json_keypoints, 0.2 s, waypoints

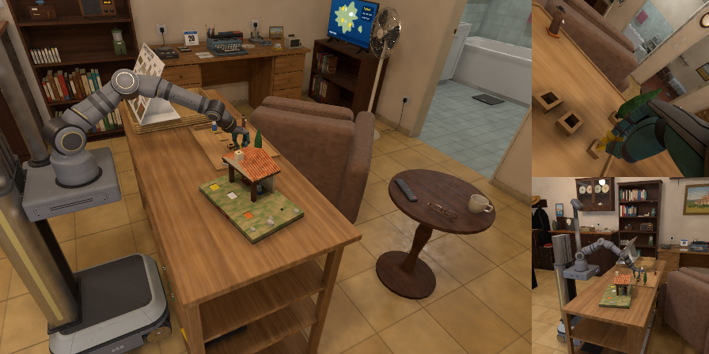R 666 -31 70, 0 0 -100, 100 1 0, 5, tips 13 29 105, 18 47 106, 3 47 106. Base. Camera 208 -1117 752, 39 72 -58, 89 -45 4
{"arm": {"points": [665.7, -31.4, 190.0, 653.4, -31.4, 70.0, 678.3, -31.2, 70.0], "thumb": [12.8, 29.5, 104.7], "index": [18.1, 47.2, 105.8], "middle": [3.4, 46.6, 105.5]}, "base": [0.0, 0.0, 0.000]}

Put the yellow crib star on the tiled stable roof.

{"arm": {"points": [664.5, -31.2, 211.5, 655.5, -31.8, 91.4, 675.6, -31.5, 91.6], "thumb": [13.0, 34.0, 102.9], "index": [17.9, 45.4, 104.9], "middle": [3.5, 44.4, 104.6]}, "base": [0.1, 0.3, 0.000]}
